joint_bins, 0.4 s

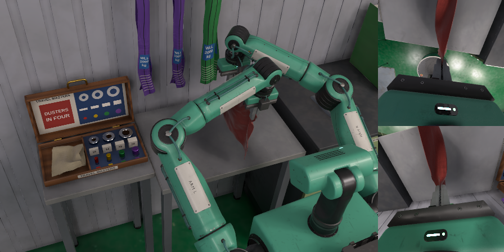R joints 115 11 -93 54 -73 104 -131, 706 -66 261, 3 0 -100, 7 100 0, 2. L joints 117 9 -81 86 109 -102 77, 521 -59 271, 13 -1 -99, -7 -100 0, 2. Torso joints 461. Base. Camera -374 606 1282, 65 -30 -70, -40 -92 3

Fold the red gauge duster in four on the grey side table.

127 129 128 129 127 128 123 0 128 127 128 126 132 127 130 0 128 128 128 128
